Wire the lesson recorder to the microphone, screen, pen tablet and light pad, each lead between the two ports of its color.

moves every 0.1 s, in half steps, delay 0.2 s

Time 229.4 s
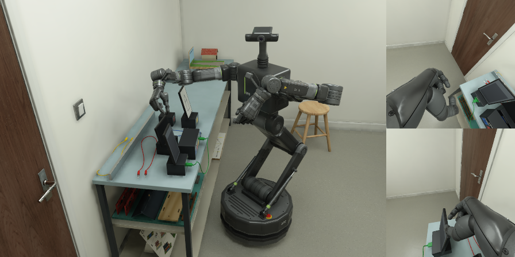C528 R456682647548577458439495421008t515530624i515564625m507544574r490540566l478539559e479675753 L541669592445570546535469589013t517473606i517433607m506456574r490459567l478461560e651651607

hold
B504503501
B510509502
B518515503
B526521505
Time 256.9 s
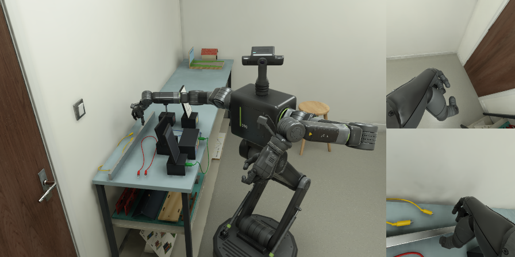C528 R399745742500600500429500570035t515507621i517571608m506544574r490540566l479539560e496701730 L536669485440570539525470592013t517473606i517433607m506456574r490459567l478461560e644651510

R497500495t501509495
R497502493t501510498i500498500
R495502493t500501499i500498499
R493502493500502500500t500504498i501493497m500499498r500501498l500501498
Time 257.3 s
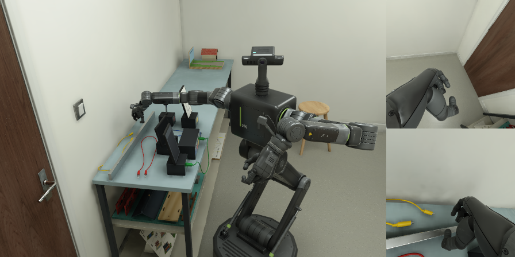C528 R399745742500600500430500571019t517521607i518567608m506544574r490540566l479539560e495700729 L536669485440570539525470592013t517473606i517433607m506456574r490459567l478461560e644651510

R493504493t500502500i500499500m500499501r500501500l500501500
R494506491i499502501m500500501
R494506491i499501501r500500501l500499501
R492506488t501502501i500502501
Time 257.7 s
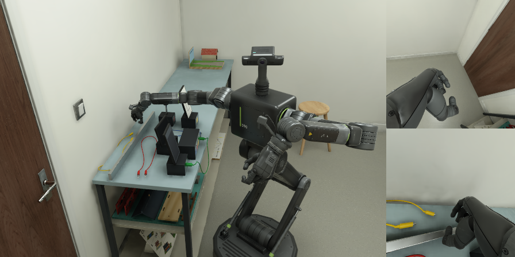C528 R397747741500600500430500572012t517526606i518563607m506543574r490541566l479540559e494700729 L536669485440570539525470592013t517473606i517433607m506456574r490459567l478461560e644651510

R490508488
R488508488500502500500
R487510485
R487512483
